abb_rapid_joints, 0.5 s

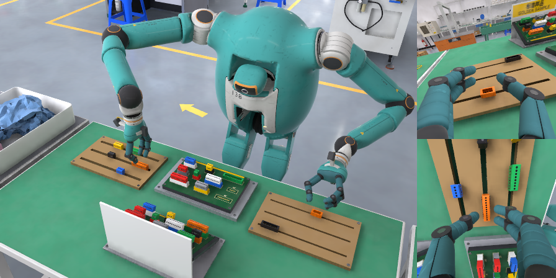R joints 81 66 -77 98 89 -78 -130, 474 -259 61, -4 0 -100, -100 0 4, 26, tips 0 -22 145, 12 21 146, -12 21 147. L joints -17 51 -8 129 -33 -24 152, 410 335 69, 97 -11 -23, -16 -96 -23, 36, tips 0 27 145, 12 -26 146, -12 -27 146. Torso joints 467. Base. Camera 1302 399 880, -73 -35 -58, -44 90 2
T_ROB_R: MoveAbsJ [81.4,66.5,-76.7,98.5,89.4,-78.3,-130.3], vmax, fine, tool0;
T_ROB_R: g_MoveTo 25.5;
T_ROB_R: Set_thumb [0.0,-21.7,144.9];
T_ROB_R: Set_index [11.5,21.1,146.2];
T_ROB_R: Set_middle [-11.5,20.7,146.7];
T_ROB_L: MoveAbsJ [-17.2,51.0,-8.5,129.3,-32.8,-23.8,152.0], vmax, fine, tool0;
T_ROB_L: g_MoveTo 36.4;
T_ROB_L: Set_thumb [0.0,26.7,145.3];
T_ROB_L: Set_index [11.5,-26.5,146.3];
T_ROB_L: Set_middle [-11.5,-27.0,146.3];
Set_torso [467.4];
Set_base [0.0,0.0,0.0];

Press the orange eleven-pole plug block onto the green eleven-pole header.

T_ROB_R: MoveAbsJ [81.5,66.6,-76.6,98.7,89.4,-78.4,-130.2], vmax, fine, tool0;
T_ROB_R: Set_thumb [0.0,-21.8,144.9];
T_ROB_R: Set_index [11.5,21.3,146.1];
T_ROB_R: Set_middle [-11.5,20.6,146.8];
T_ROB_L: MoveAbsJ [-18.6,72.4,-3.7,125.7,-10.8,-7.2,147.5], vmax, fine, tool0;
T_ROB_L: g_MoveTo 20.6;
T_ROB_L: Set_thumb [0.0,19.2,144.2];
T_ROB_L: Set_index [11.5,-19.4,145.5];
T_ROB_L: Set_middle [-11.5,-20.0,145.6];
Set_torso [466.3];
